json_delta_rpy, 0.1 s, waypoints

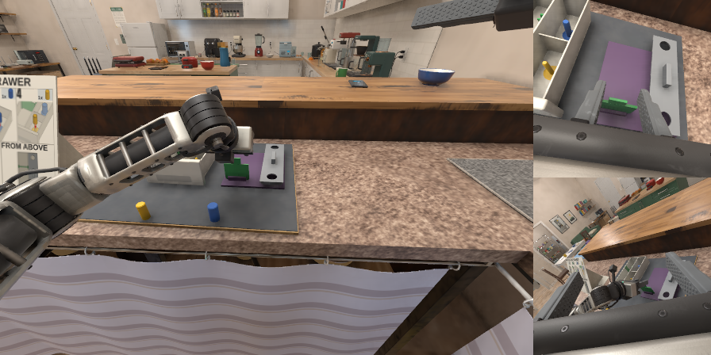R 428 -59 383, 64 76 -12, 68 -64 -36, 110. L 562 199 103, 76 11 -64, 15 -99 0, 43. Camera 126 19 343, 80 18 -57, 22 -98 0

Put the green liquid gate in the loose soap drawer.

{"right": {"position": {"x": 0.1, "y": 0.1, "z": 0.0}}, "left": {"position": {"x": -1.2, "y": 1.4, "z": -18.3}, "rotation": {"roll": 0.5, "pitch": 0.1, "yaw": -0.6}}}
